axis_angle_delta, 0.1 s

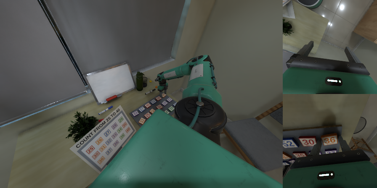R 367 -736 779, -26 3 -96, -10 -100 0, 60. L 504 496 1304, 0 0 -100, 0 100 0, 110. Base. Head -50 45. Camera 106 -63 1483, 45 -54 -71, -77 -64 0

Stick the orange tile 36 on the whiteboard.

right position: 0.0 0.0 0.0; gripper: 4.2
left position: 0.0 0.0 0.0; rotation: -0.51 -0.86 0.04 0.1
base: 0.0 0.0 0.0
